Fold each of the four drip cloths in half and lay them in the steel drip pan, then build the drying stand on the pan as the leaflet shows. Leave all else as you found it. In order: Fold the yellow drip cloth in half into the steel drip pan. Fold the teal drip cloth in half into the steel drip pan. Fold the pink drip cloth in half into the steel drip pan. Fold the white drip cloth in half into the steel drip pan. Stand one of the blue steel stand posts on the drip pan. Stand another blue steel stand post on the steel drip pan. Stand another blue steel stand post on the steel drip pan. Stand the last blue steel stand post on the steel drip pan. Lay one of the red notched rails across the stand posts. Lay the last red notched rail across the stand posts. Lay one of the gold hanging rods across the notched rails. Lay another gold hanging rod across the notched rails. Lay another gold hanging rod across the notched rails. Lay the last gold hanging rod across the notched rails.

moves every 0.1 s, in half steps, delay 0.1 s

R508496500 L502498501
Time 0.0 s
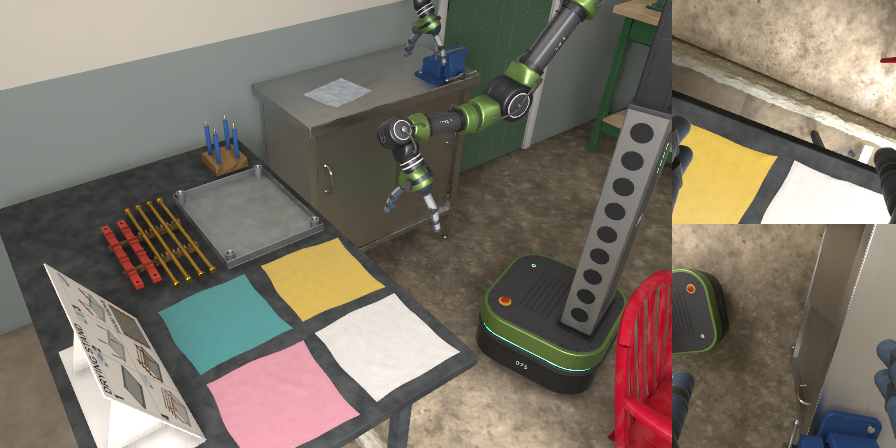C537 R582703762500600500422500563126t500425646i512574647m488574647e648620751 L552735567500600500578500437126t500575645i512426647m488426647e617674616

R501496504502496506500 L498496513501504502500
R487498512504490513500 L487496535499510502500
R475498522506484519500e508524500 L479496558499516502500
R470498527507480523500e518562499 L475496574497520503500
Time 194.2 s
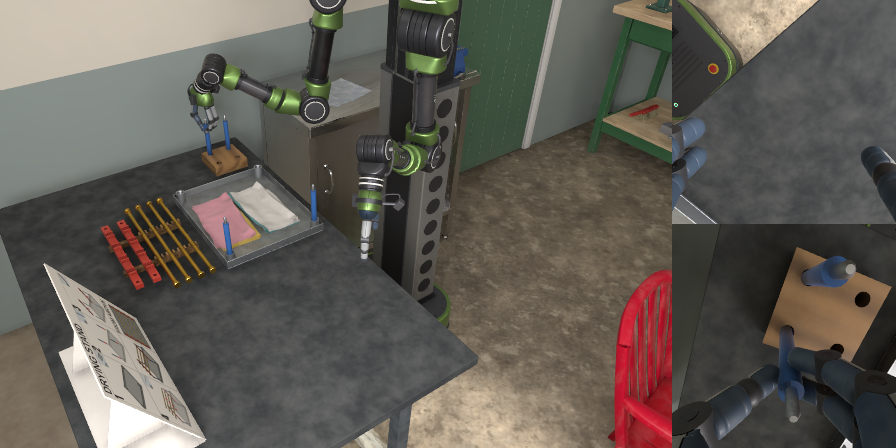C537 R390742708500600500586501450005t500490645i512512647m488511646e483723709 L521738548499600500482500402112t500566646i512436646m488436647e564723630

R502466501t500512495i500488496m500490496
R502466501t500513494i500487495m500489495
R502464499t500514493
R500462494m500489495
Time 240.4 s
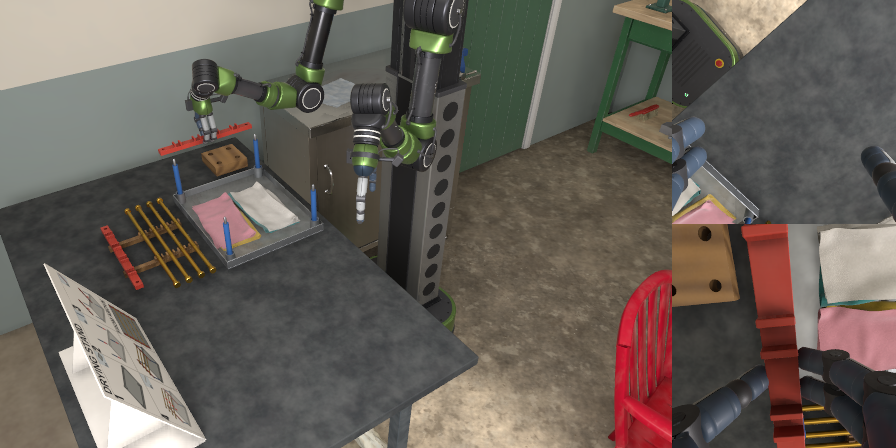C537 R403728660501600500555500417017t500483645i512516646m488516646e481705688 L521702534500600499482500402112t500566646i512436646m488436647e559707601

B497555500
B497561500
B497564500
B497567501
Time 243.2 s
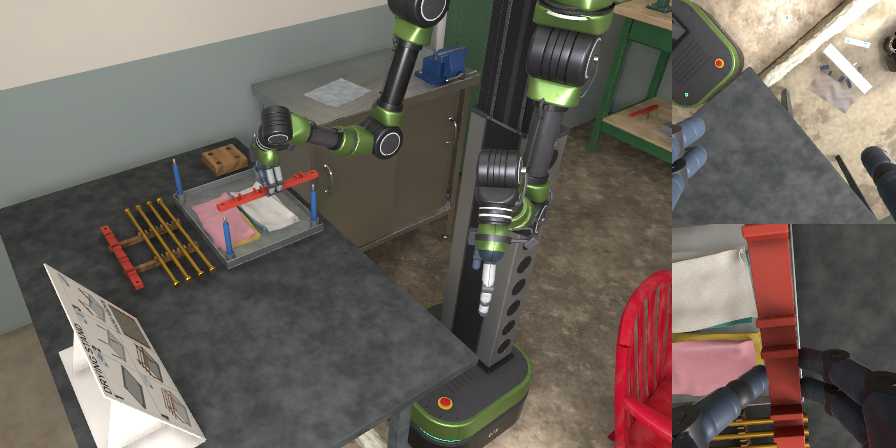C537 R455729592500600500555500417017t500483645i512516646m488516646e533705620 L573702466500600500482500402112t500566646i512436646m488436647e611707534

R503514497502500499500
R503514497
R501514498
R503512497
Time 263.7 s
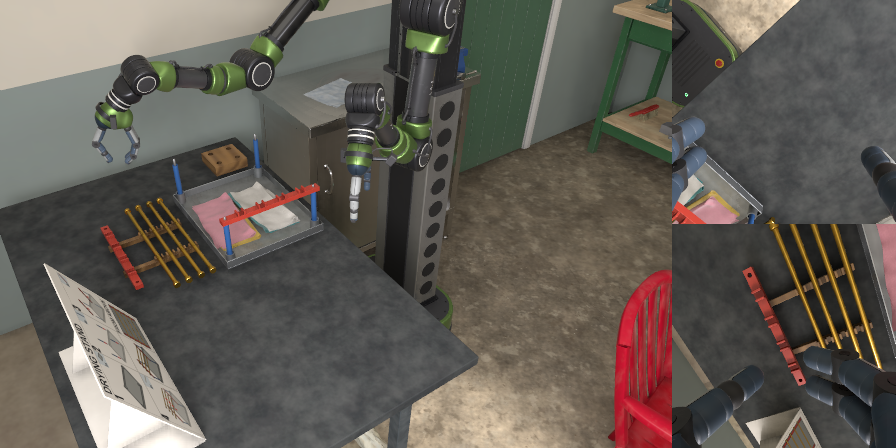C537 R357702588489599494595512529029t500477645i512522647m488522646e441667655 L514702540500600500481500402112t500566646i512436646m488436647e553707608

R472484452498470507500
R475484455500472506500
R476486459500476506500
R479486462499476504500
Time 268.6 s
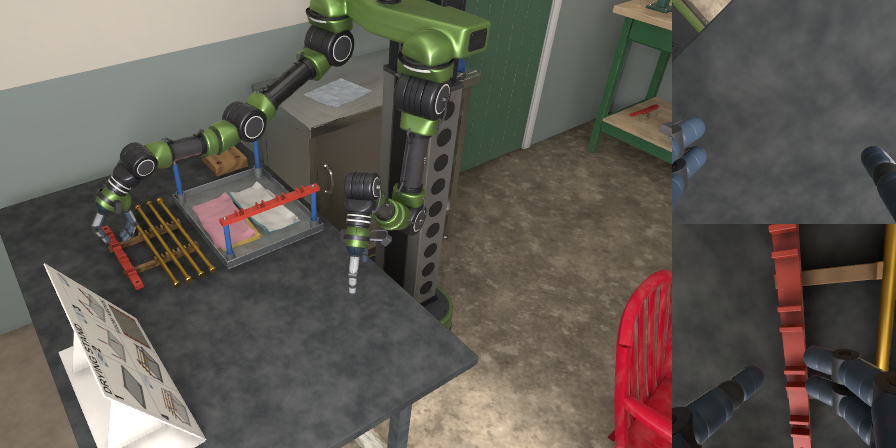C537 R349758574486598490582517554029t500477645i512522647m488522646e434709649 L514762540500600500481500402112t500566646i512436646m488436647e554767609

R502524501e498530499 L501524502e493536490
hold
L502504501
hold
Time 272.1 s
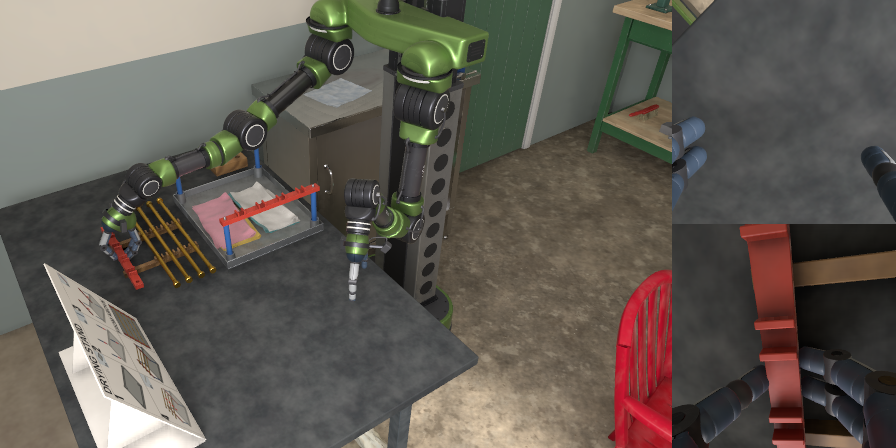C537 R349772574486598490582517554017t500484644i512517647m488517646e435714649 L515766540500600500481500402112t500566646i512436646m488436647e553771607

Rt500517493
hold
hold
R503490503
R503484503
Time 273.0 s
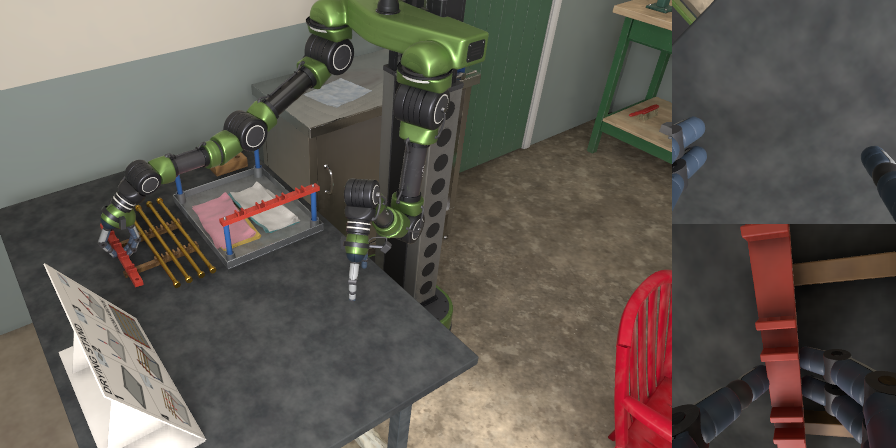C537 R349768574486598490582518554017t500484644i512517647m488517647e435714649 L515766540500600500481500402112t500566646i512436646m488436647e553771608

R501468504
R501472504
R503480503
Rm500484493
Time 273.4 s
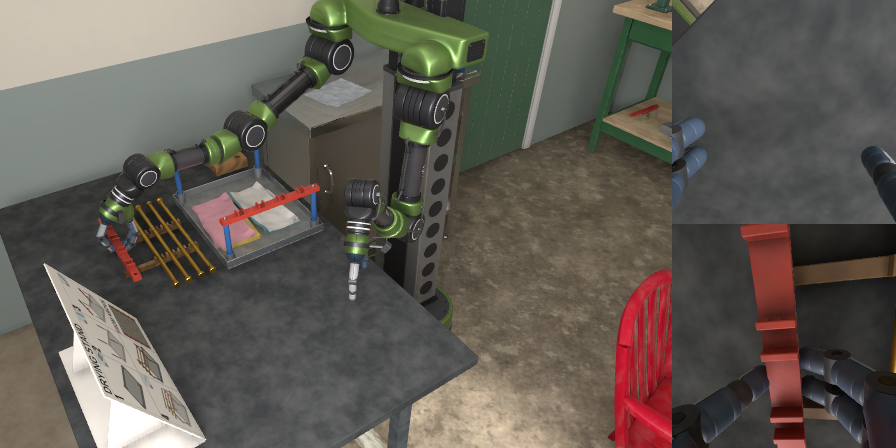C537 R349764574486598490582517554017t500484644i512517647m488517647e435714649 L515766540500600500481500402112t500566646i512436646m488436647e553771608

hold
hold
hold
R501490504 L501494502
R501482504e496476499 L501484502e498486499
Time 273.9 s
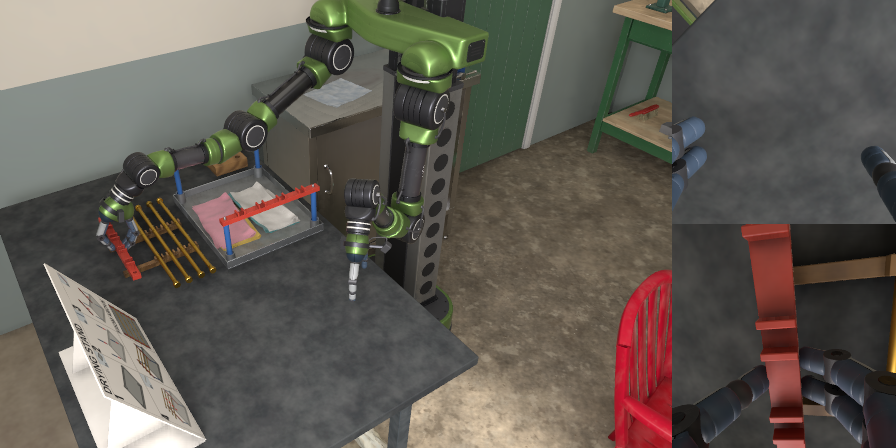C537 R349763574486598490582517554017t500484644i512517647m488517646e435714649 L515766540500600500481500402112t500566646i512436646m488436647e553771607

R501468504e496464499 L501472502e499472498
R503456503e498448499 L501458502e500456500
R503444503e498440499 L501448504e499448498
R503434503e498436499 L501436504e494444493
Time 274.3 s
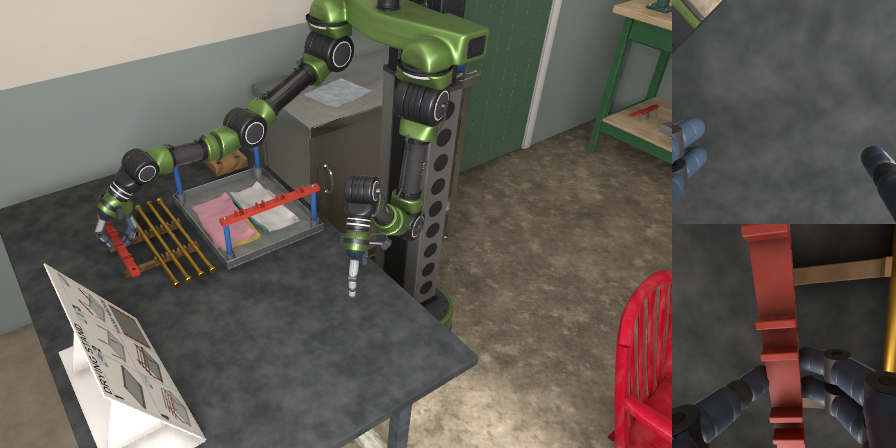C537 R349757574486598490582517554017t500484644i512517647m488517646e435708649 L514760540500600500481500402112t500566646i512436646m488436647e553765607

R503430503e498436499 L502432501e493442490
R503430503t500516494i500483493e498436499 L502432501e493442490
R503436503e498436499 L502438501e496444495
R503438503e498436499 L501440502e497444497
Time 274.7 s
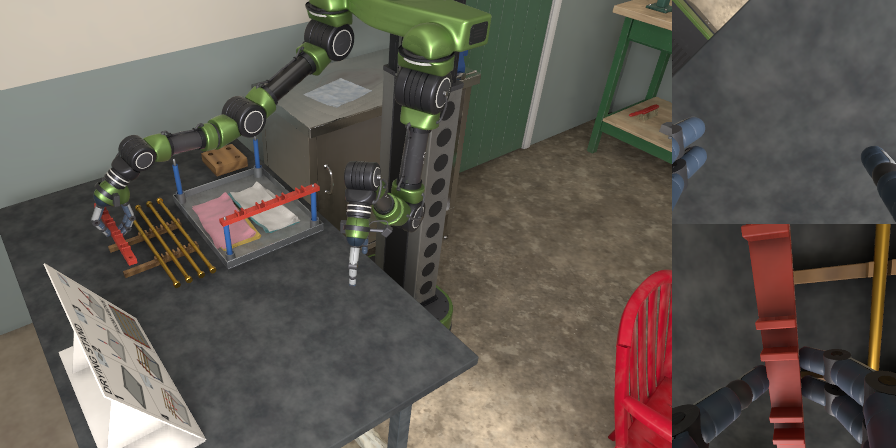C537 R349748574486598490582517554017t500483644i512517647m488517646e435699649 L515750540500600500481500402112t500566646i512436646m488436647e552756606

R503440503e498436499 L501442502e498444499
R503438503e498434499 L501442502e497444497
R501442504e498436499 L501444502e500444500
R501442504e496434499 L501444502e499444498
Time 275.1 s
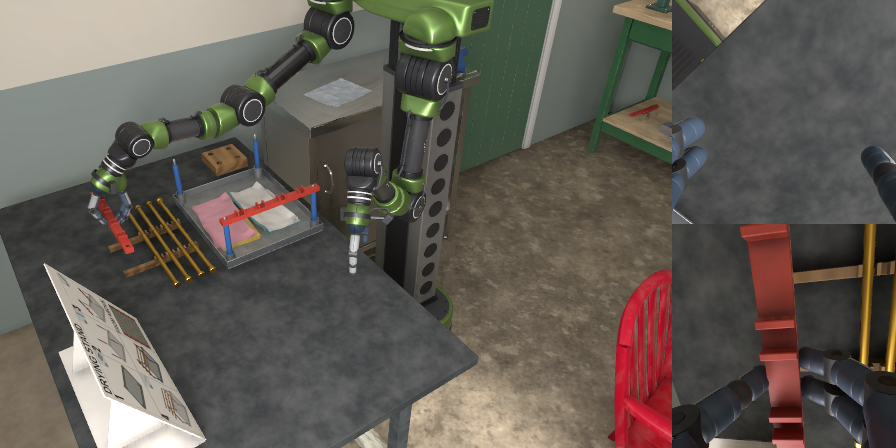C537 R349737574486598490582517554017t500483645i512517647m488517646e435690649 L514740540500600500481500402112t500566646i512436646m488436647e552747606

R501440504e498434499 L501442502e498444499
R503438503e498434499 L501442504e498444499
R503438503e498436499 L503440503e498444499
R503440503e498436499 L503442503e499444498
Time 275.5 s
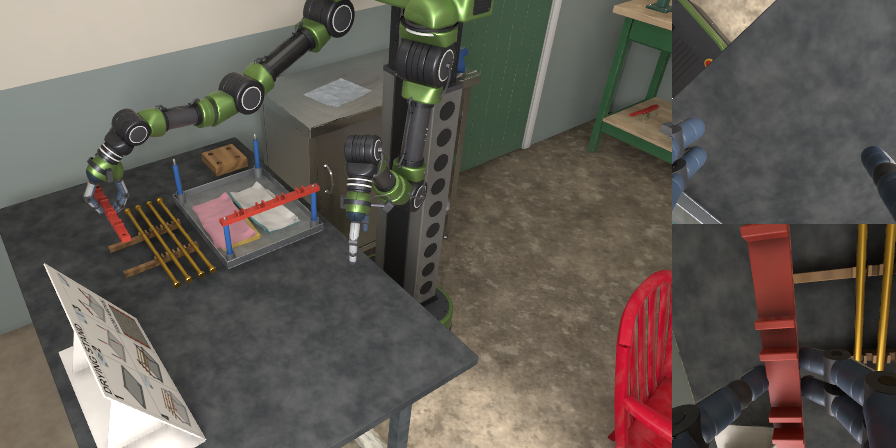C537 R349729574486598490582517554017t500483645i512517647m488517646e435681649 L514732540500600500481500402112t500566646i512436646m488436647e552737606

R503442503e498436499 L502444501e499444498
R503442503e498436499 L501444502e498444499
R503442503e498436499 L501444502e498444499
R503440503e498436499 L501444502e498444499
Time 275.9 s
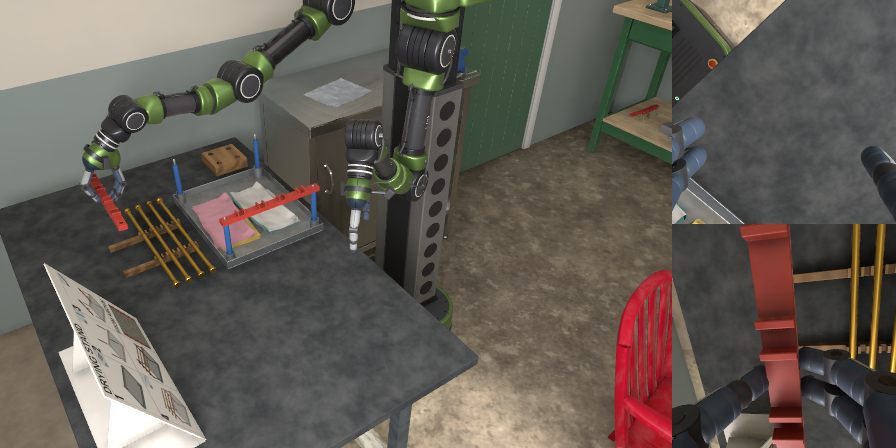C537 R349720574486598490582517554017t500483645i512517647m488517646e435671649 L514723540500600500481500402112t500566646i512436646m488436647e552728606

R503440503e498436499 L501444502e498444499
R503442503e498436499 L502444501e500444500
R503450503e498436499 L503450503e504444505
R503460503e498442499 L503460503e504452507
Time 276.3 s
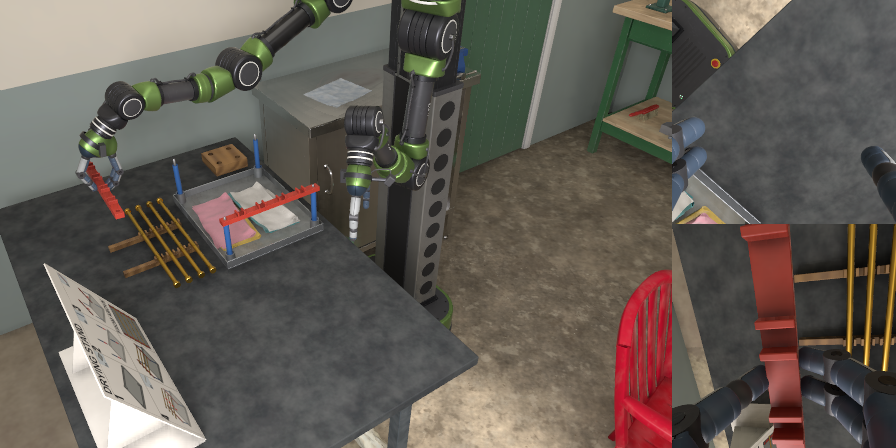C537 R349711574486598490582517554017t500483645i512517647m488517646e435662649 L514714540500600500481500402112t500566646i512436646m488436647e552719607

R503472503e496458499 L501474504e504468505
hold
L501494502
R501494504
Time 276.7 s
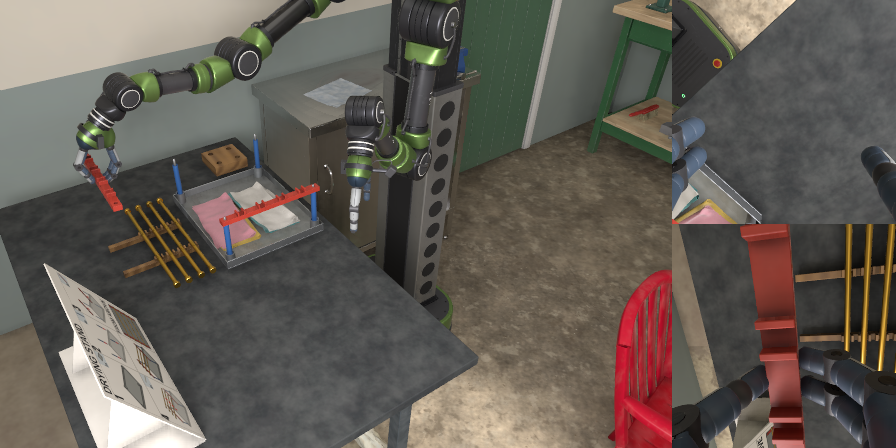C537 R349707574486598490582517554017t500483645i512517647m488517646e435658649 L514710540500600500481500402112t500566646i512436646m488436647e553715608

hold
hold
hold
R508496514499504498500
R513498523499508498500
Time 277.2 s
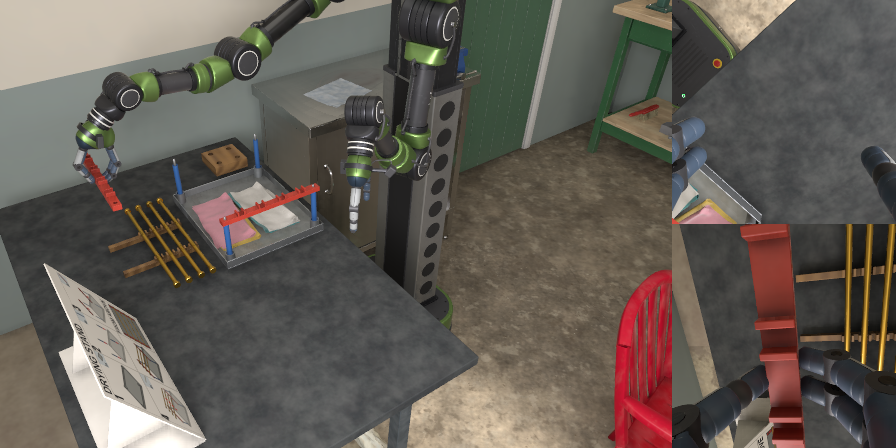C537 R349707574486598490582517554017t500483645i512517647m488517646e435658649 L514710540500600500481500402112t500566646i512436646m488436647e553715608

R518500532499514498500
R519500538498516499500
R522502541498518499500
R523502543499518496500
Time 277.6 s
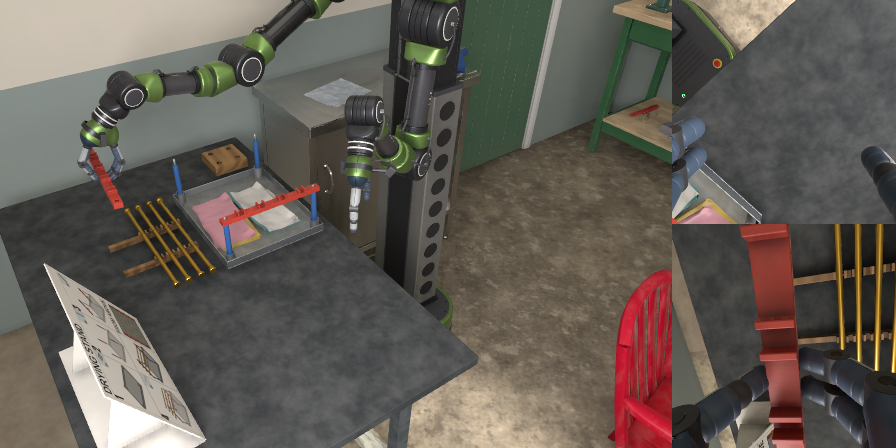C537 R352708578486599490586517548017t500483645i512517647m488517646e438667652 L514710540500600500481500402112t500566646i512436646m488436647e553715608

R525504545499520496500
R526504549499522496500
R527506550499524496500
R528506554499524496500
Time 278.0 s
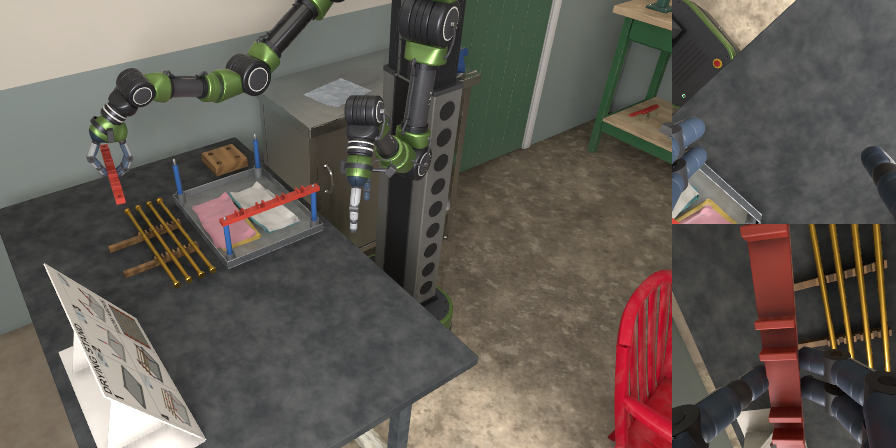C537 R355709586487599491591516538017t500483645i512517647m488517646e441676656 L514710540500600500481500402112t500566646i512436646m488436647e553715608

R531506556499524496500
R531506558499526496500
R533506557497528497500
R534508559497528497500
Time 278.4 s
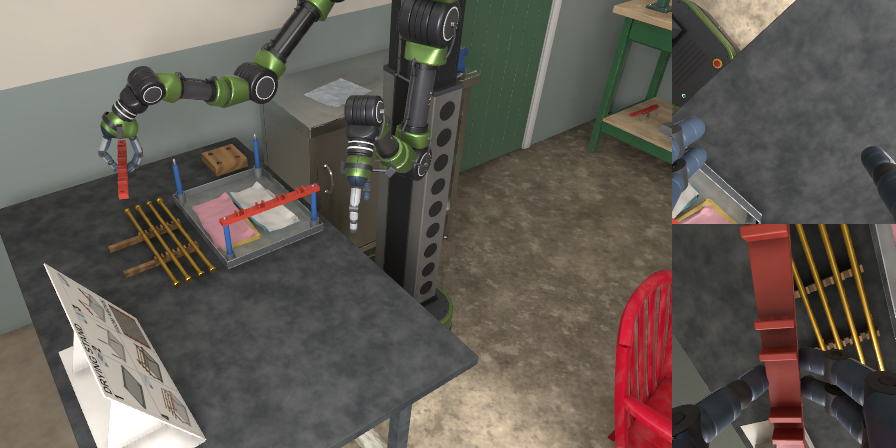C537 R360710594487599492596514524017t500483645i512517647m488517646e446683660 L514710540500600500481500402112t500566646i512436646m488436647e553715608

R534510561499528496500
R535510563498528494500
R537510564498530494500
R537510564498530494500
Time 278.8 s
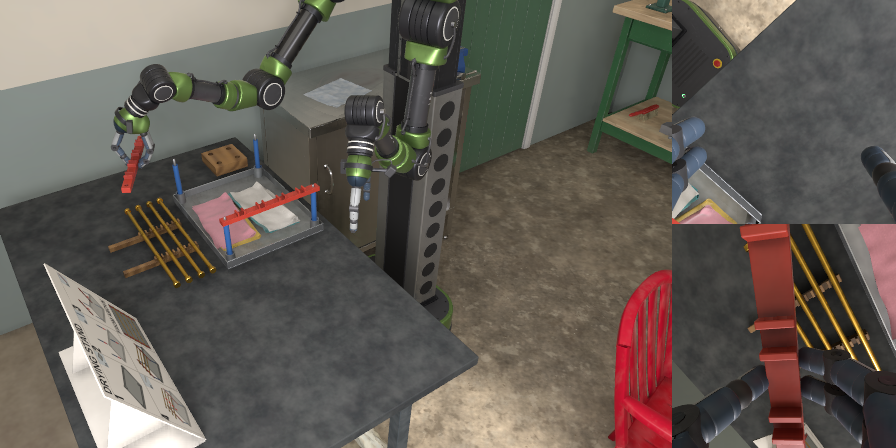C537 R365712604488599492599512508017t500483645i512517647m488517646e450690665 L514710540500600500481500402112t500566646i512436646m488436647e553715608

R539510564499530496500
R538510566499530496500
R540512566499532496500
R540512566499532496500
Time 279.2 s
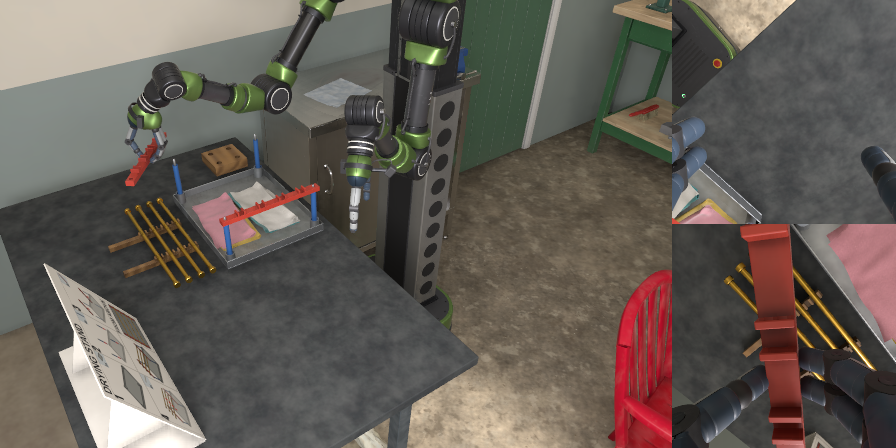C537 R371714614489599493599510491017t500483645i512517647m488517646e455696671 L514710540500600500481500402112t500566646i512436646m488436647e553715607

R542512565501532496500
R542512565503532495500
R542512567503532497500t500515494m500484493
R542514567503532497500
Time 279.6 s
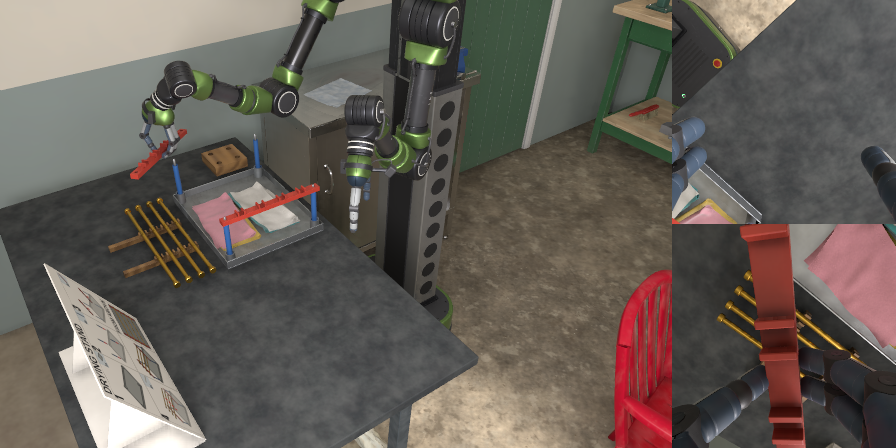C537 R378717625490599494596508473017t500483645i512517647m488517646e460701675 L514710540500600500481500402112t500566646i512436646m488436647e553715607

R542514567503530497500
R542512565503530497500
R539512564505530496500
R541514563505530496500
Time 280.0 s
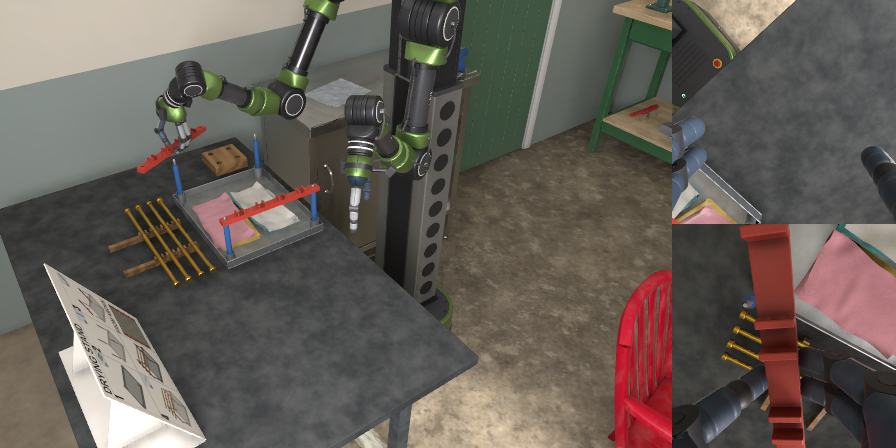C537 R385720637491600498589507455017t500483645i512517647m488517646e465705680 L514710540500600500481500402112t500566646i512436646m488436647e553715607

R539514562504530499500
R540514559504528499500
R539514557504528499500
R539514555503528497500
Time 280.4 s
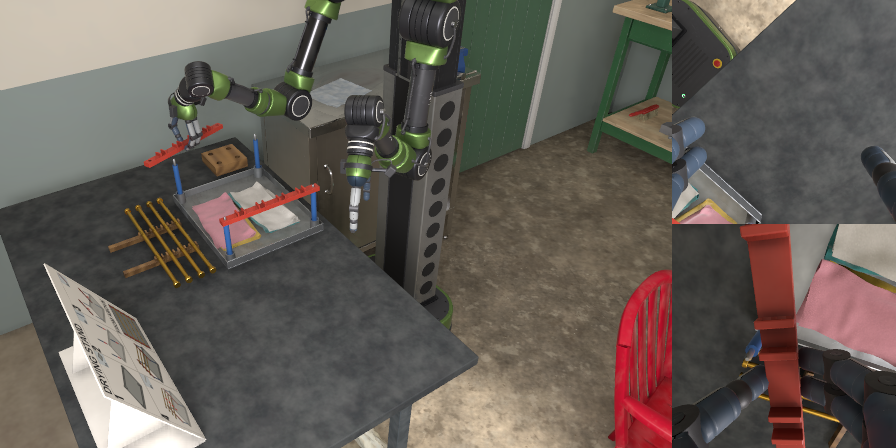C537 R391722646491600501581508442017t500483645i512517647m488517646e469708685 L514710540500600500481500402112t500566646i512436646m488436647e553715607

R538516553503526497500
R535516550503526497500
R534516546503524497500
R534516544503524497500
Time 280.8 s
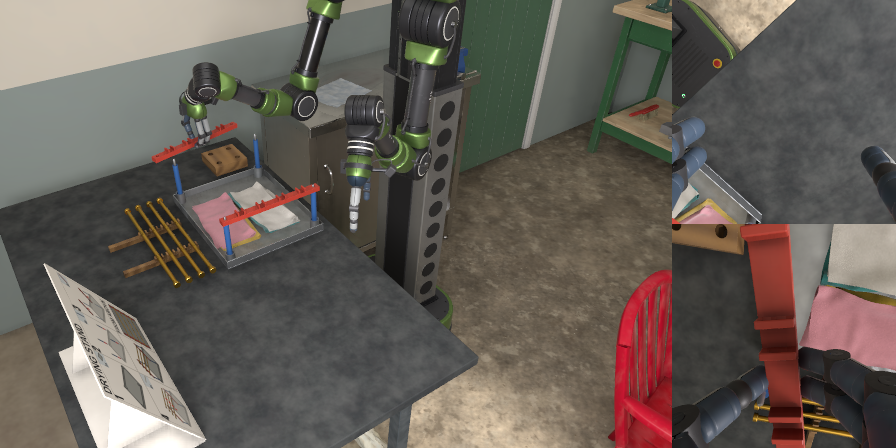C537 R397726655493600504570508429017t500483645i512517647m488517646e473710689 L514710540500600500481500402112t500566646i512436646m488436647e553715607

R532514541502522499500
R532514539502520499500
R531516535502518499500
R528518532502516499500
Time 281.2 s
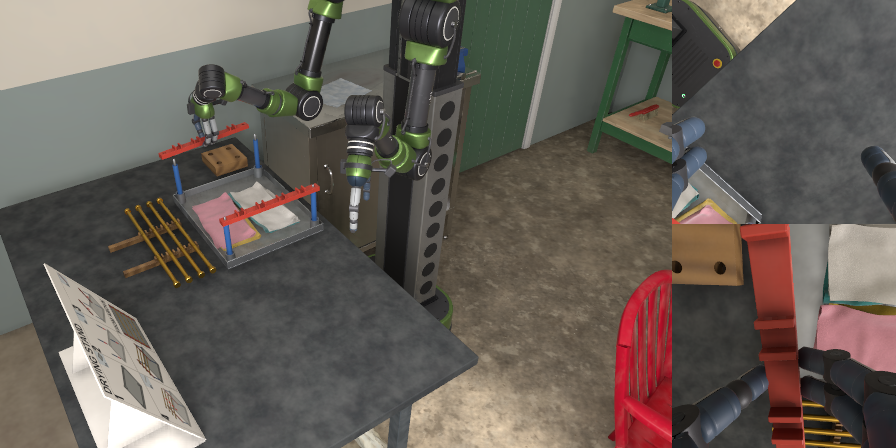C537 R402728661494600506562508422017t500483645i512517647m488517646e477712693 L514710540500600500481500402112t500566646i512436646m488436647e553715607

R525518528502514499500
R522518525500512500500
R515512516
hold
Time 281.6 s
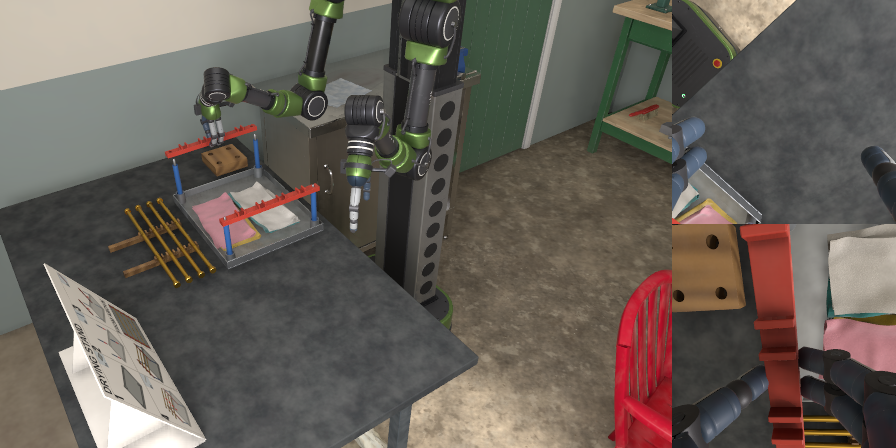C537 R406732666495600507556508417017t500483645i512517647m488517646e481713696 L514710540500600500481500402112t500566646i512436646m488436647e553715607

hold
R502498501
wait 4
R502498499
hold
hold
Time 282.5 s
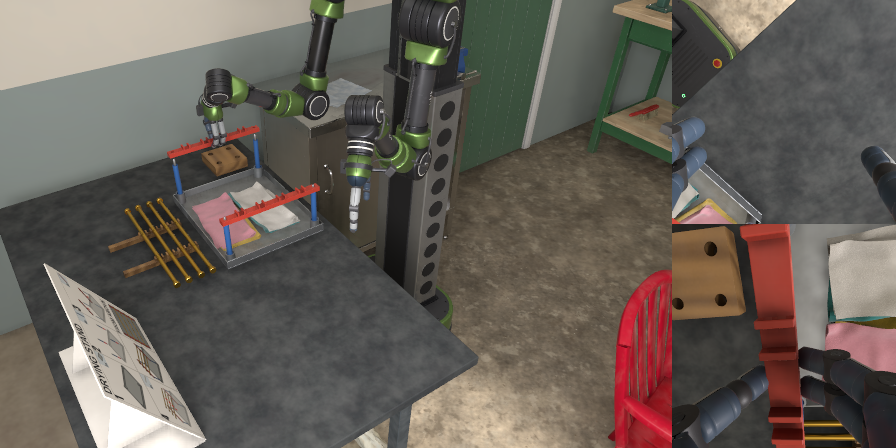C537 R406732666495600507556508417017t500483645i512517647m488517646e481713696 L514709540500600500481500402112t500566646i512436646m488436647e553715607

R502500499501500498500
R504504499501502498500
hold
R502504499
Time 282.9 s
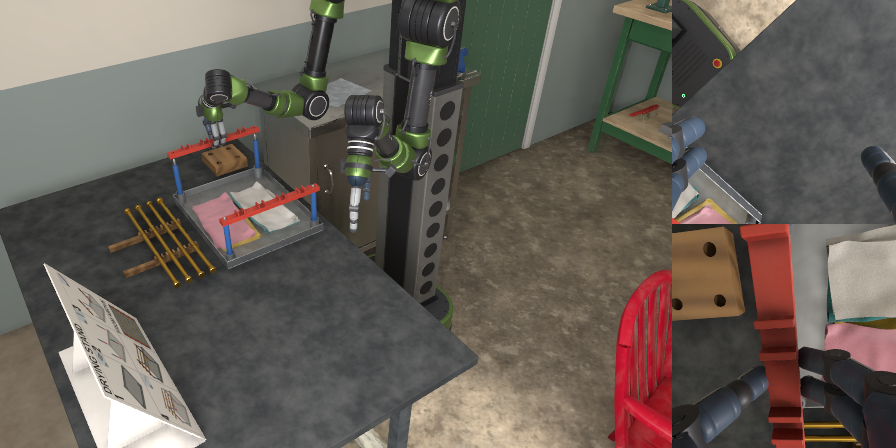C537 R406733665496600507555508417017t500483645i512517647m488517646e481713695 L514710540500600500481500402112t500566646i512436646m488436647e553715607

hold
hold
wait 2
R503500503500498500500
R503502503
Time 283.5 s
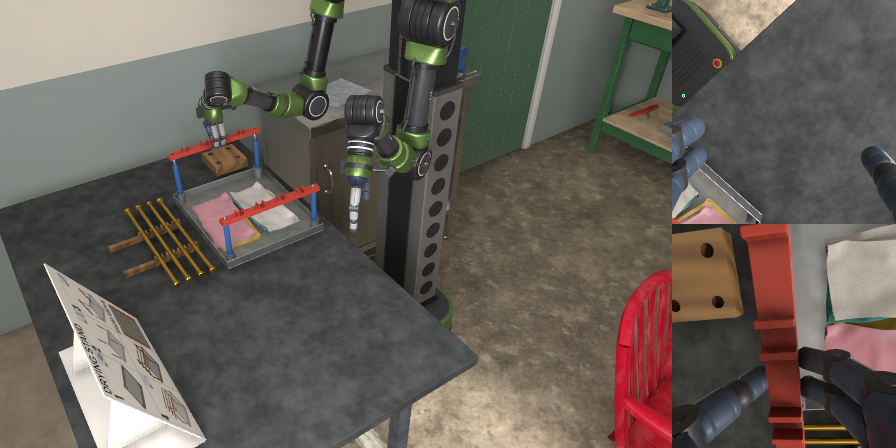C537 R406733665496600507555508417017t500483645i512517647m488517646e481713695 L514710540500600500481500402112t500566646i512436646m488436647e553715607

R503504503
R501506502
R501506502
R501506502
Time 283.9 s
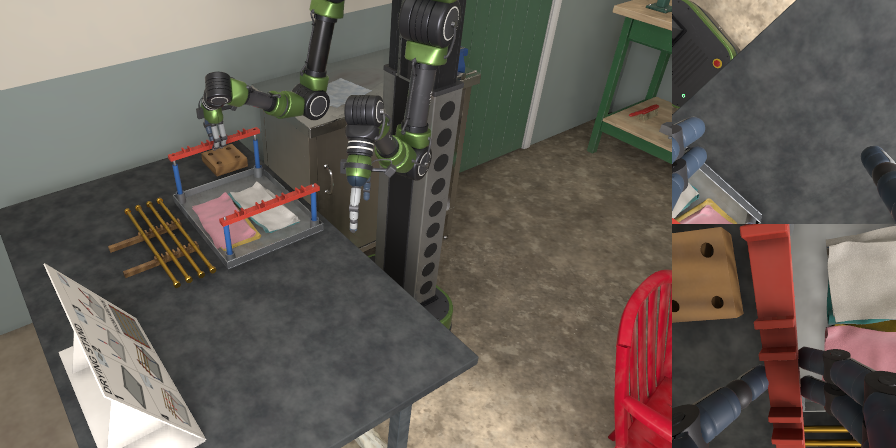C537 R406735665496600507556508417017t500483645i512517647m488517646e481713696 L514709540500600500481500402112t500566646i512436646m488436647e553715607

R502504501
R502504501
R502504501
R502504501
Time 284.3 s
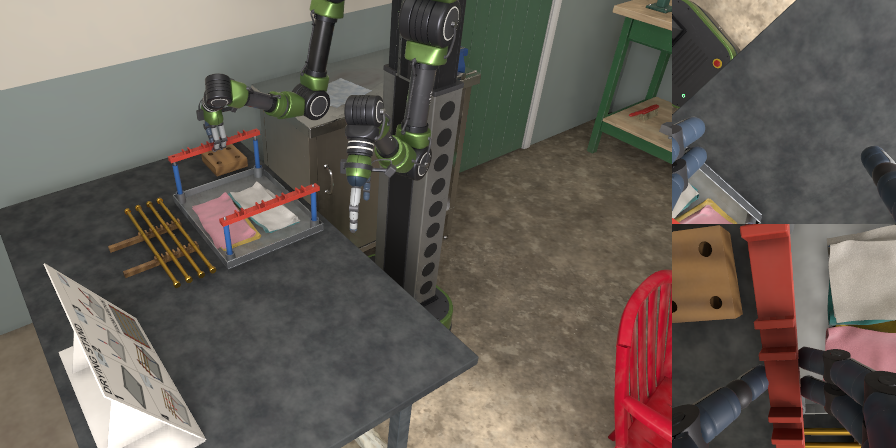C537 R406736665496600507556508417017t500483645i512517647m488517646e482713696 L514710540500600500481500402112t500566646i512436646m488436647e553715607

hold
hold
hold
R501500502
R501504502t500515495i500483493m500484493
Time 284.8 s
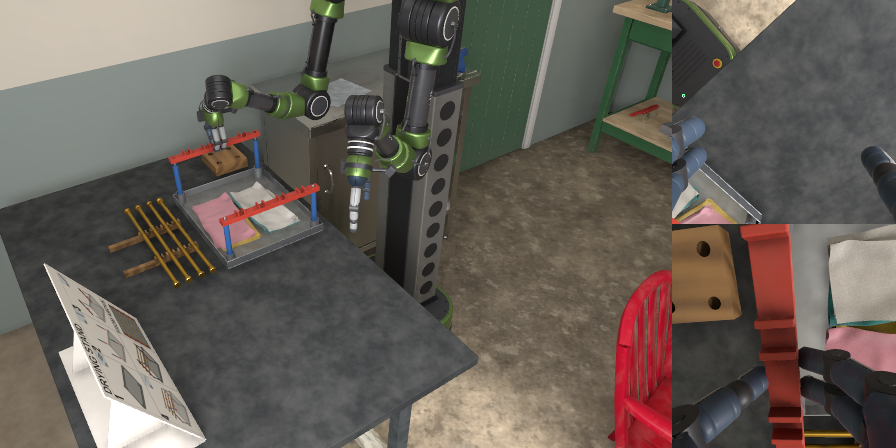C537 R406736665496600507556508417017t500483645i512517647m488517646e482714696 L514710540500600500481500402112t500566646i512436646m488436647e553715607

R501508502
R502510501
R502508501
R502508501
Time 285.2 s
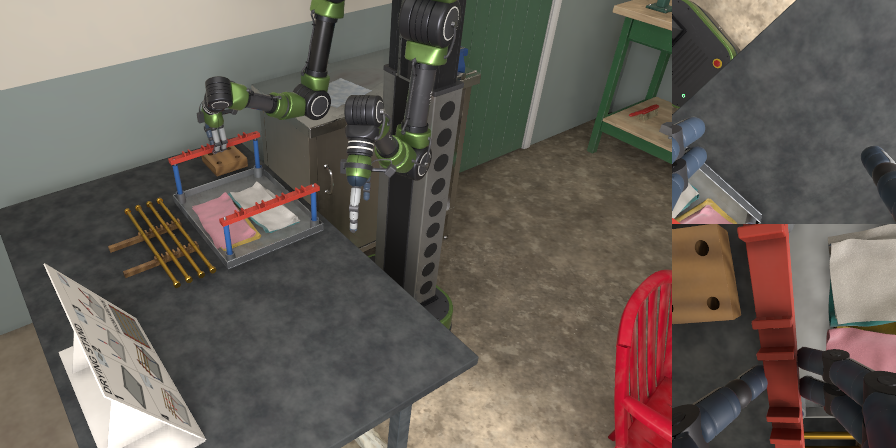C537 R406738665496600507556508417017t500482645i512516646m488516646e482714697 L514710540500600500481500402112t500566646i512436646m488436647e553715607

R500506500
R501506502
R502504501
R502504501
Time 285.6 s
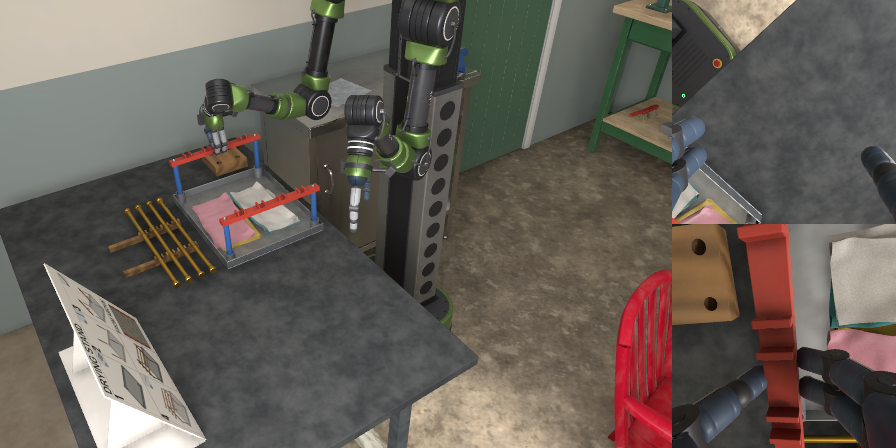C537 R406740665496600507556508417017t500482645i512516646m488516646e483714697 L514710540500600500481500402112t500566646i512436646m488436647e553715607

R502504501
R502504501
hold
hold
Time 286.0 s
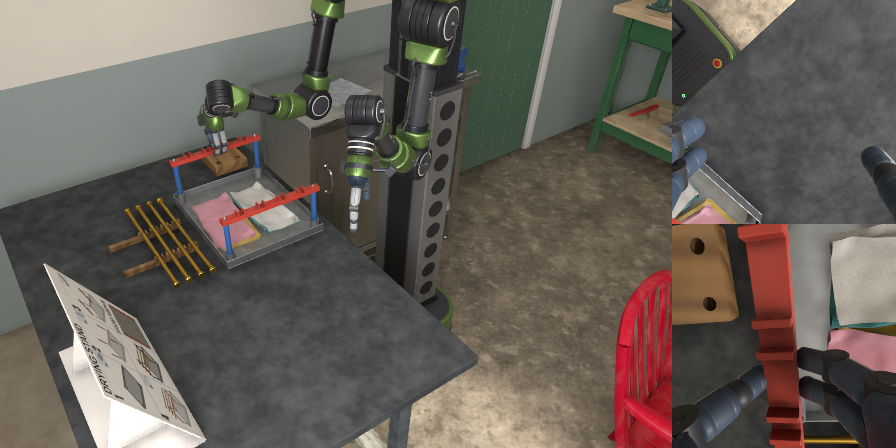C537 R406740665496600507556508417017t500482645i512516646m488516646e483714697 L515709540500600500481500402112t500566646i512436646m488436647e553715607

R501500502
R501498502t500513496i500488496m500489496
Rt500504499i500496499m500496499
Rt500499500i500501500m500501500
Rt500498500i500502500m500502500
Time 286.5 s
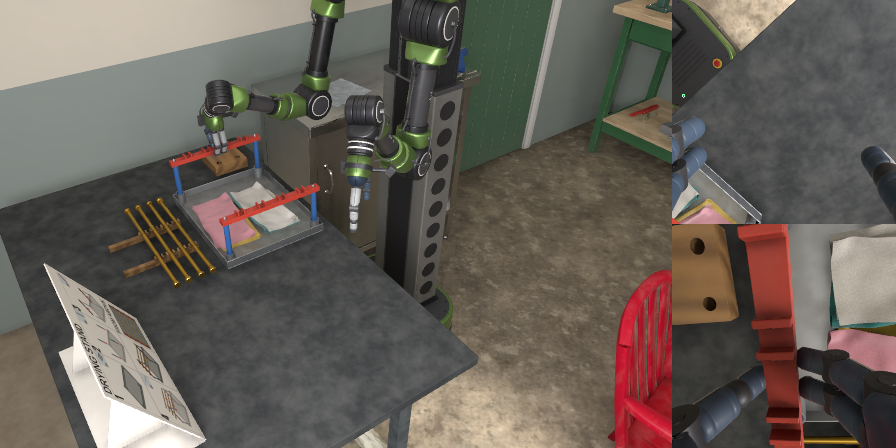C537 R406740665496600508556508417018t500481646i512517647m488516646e483714697 L514710540500600500481500402112t500566646i512436646m488436647e553715607

Rt500497500i500503500m500503500
Rt500496500i500504500m500504500
Rt500495500i500505500m500505500
hold
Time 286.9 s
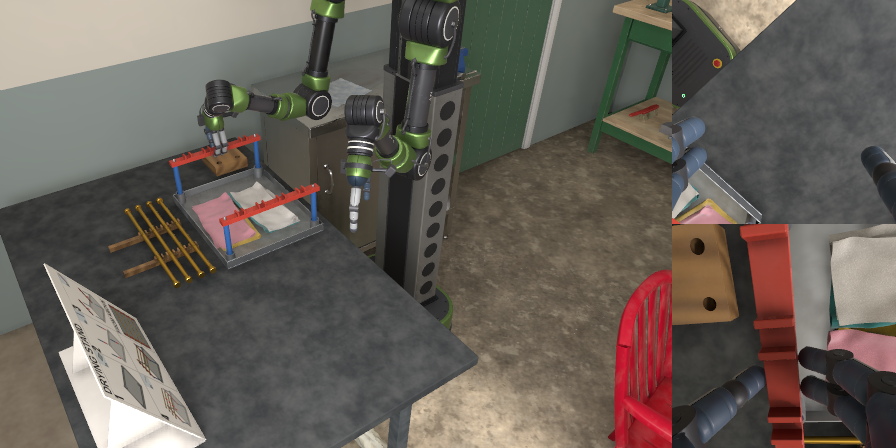C537 R406740665496600507556508417025t500478646i512520647m488520646e483714697 L514709540500600500481500402112t500566646i512436646m488436647e553715607

Rt500498500
hold
Ri500501500
hold
R502496501
R502488501m500501501
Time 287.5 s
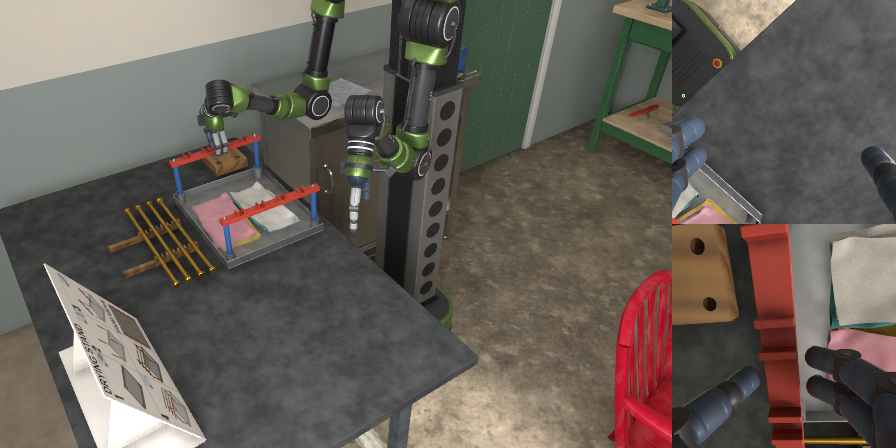C537 R406740665496600507556508417032t500475646i512524647m488523646e483714697 L514710540500600500481500402112t500566646i512436646m488436647e553715607

R502480501
R501470502
R501464502
R501462502
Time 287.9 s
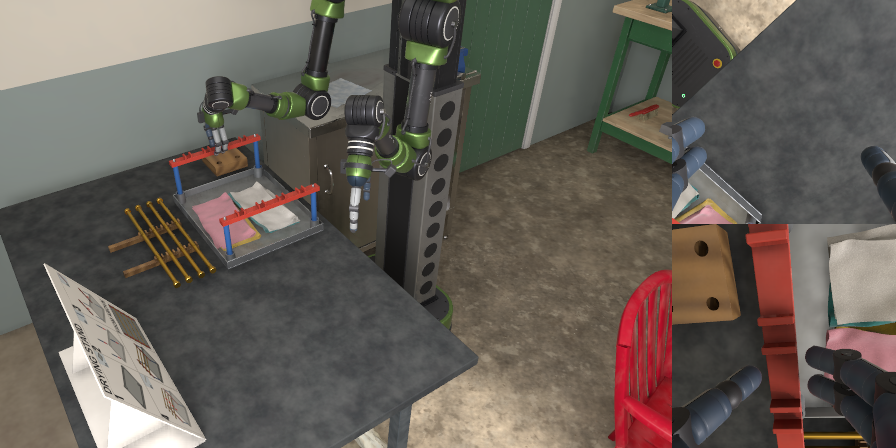C537 R406735665496600507556508417032t500475646i512524647m488524647e482713696 L514710540500600500481500402112t500566646i512436646m488436647e553715607

R501466502
R502478501
hold
R502496501
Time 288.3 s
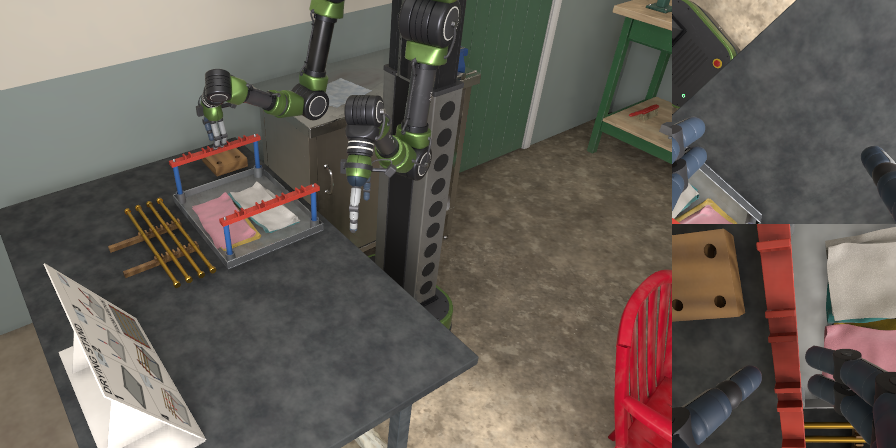C537 R406732665496600507556508417032t500475646i512524647m488524647e481713695 L514710540500600500481500402112t500566646i512436646m488436647e553715607

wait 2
R496494493500494500500
R491492482498488501500t500501500m500499500
R486488473498484501500
R484486467498480501500i500499500
